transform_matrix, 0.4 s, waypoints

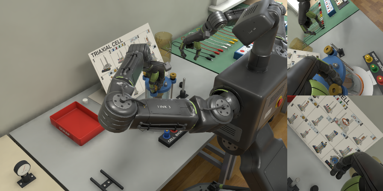R 407 -191 201, -2 0 -100, 95 30 -2, 38, tips 15 20 125, 23 73 125, 6 74 125, -10 40 66, -22 39 60. L 342 139 227, 0 4 -100, -17 98 4, 17, tips 15 -30 124, 25 -58 124, 4 -67 125, -10 -43 56, -22 -41 51. Base. Camera -288 909 965, 53 -59 -62, -74 -67 1
right matrix: -0.297 0.955 -0.017 0.407 0.955 0.297 -0.003 -0.191 0.002 -0.017 -1.000 0.201; gripper: 0.038; thumb: 0.015 0.020 0.125; index: 0.023 0.073 0.125; middle: 0.006 0.074 0.125; ring: -0.010 0.040 0.066; little: -0.022 0.039 0.060
left matrix: -0.985 -0.170 -0.004 0.342 -0.170 0.984 0.044 0.139 -0.004 0.044 -0.999 0.227; gripper: 0.017; thumb: 0.015 -0.030 0.124; index: 0.025 -0.058 0.124; middle: 0.004 -0.067 0.125; ring: -0.010 -0.043 0.056; little: -0.022 -0.041 0.051
base: 0.000 0.000 0.000

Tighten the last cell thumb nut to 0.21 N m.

right matrix: -0.297 0.955 -0.017 0.408 0.955 0.297 -0.004 -0.191 0.002 -0.017 -1.000 0.201; little: -0.021 0.039 0.060
left matrix: -0.985 -0.170 -0.013 0.343 -0.171 0.984 0.047 0.139 0.005 0.048 -0.999 0.227; gripper: 0.041; thumb: 0.014 -0.019 0.124; index: 0.024 -0.074 0.125; middle: 0.005 -0.077 0.125; ring: -0.010 -0.041 0.060; little: -0.022 -0.040 0.054
